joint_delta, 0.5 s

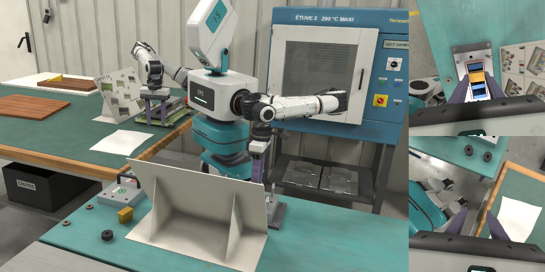R joints 128 44 -104 131 -61 83 -146, 300 -151 1066, 0 0 -100, 73 -68 0, 57. L joints 72 127 -66 137 -80 84 -41, 207 470 1010, 8 6 -99, 80 59 10, 47. Torso joints 386. Base. Camera 947 1294 1622, -50 -79 -37, -85 53 1

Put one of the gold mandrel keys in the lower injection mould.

L496504479504488482498490 B500500500
